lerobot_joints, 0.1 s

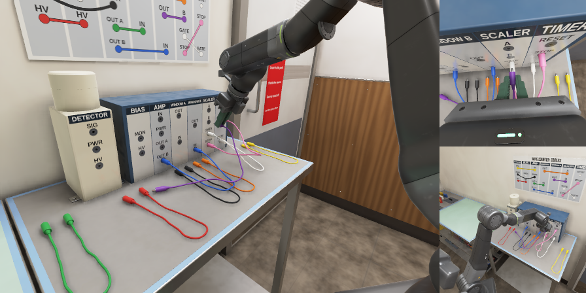R joints 65 38 67 9 46 -18, 305 -623 138, 31 -39 -87, -79 -61 0, 12. Torso joints 394. Base. Camera 450 134 345, -18 -92 -36, -98 18 3
{"j1.pos": 65.2, "j2.pos": 38.1, "j3.pos": 66.8, "j4.pos": 9.2, "j5.pos": 46.1, "j6.pos": -17.8, "grip.pos": 11, "t1.pos": 393.7, "forward.pos": 0.0, "left.pos": 0.0, "turn_left.pos": 0.0}

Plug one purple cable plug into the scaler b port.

{"j1.pos": 64.9, "j2.pos": 39.8, "j3.pos": 64.0, "j4.pos": 9.1, "j5.pos": 47.3, "j6.pos": -17.6, "grip.pos": 0, "t1.pos": 393.7, "forward.pos": 0.1, "left.pos": -0.1, "turn_left.pos": 0.0}
